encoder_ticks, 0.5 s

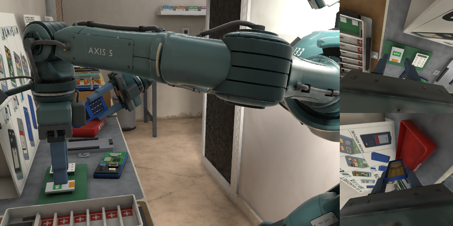R joints 70 -1 -63 68 -118 39 -93, 597 207 64, 45 80 -39, -17 -35 -92, 49. L joints 125 70 -123 76 101 -94 41, 453 521 45, 0 0 -100, 62 -79 0, 46. Torso joints 253. Base. Camera 86 934 286, 37 -89 -26, -92 -39 1
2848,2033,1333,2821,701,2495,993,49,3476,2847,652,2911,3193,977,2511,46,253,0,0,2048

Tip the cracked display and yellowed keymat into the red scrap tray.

2816,2008,1398,2804,687,2528,1212,37,3474,2846,651,2909,3191,980,2502,46,253,0,0,2048
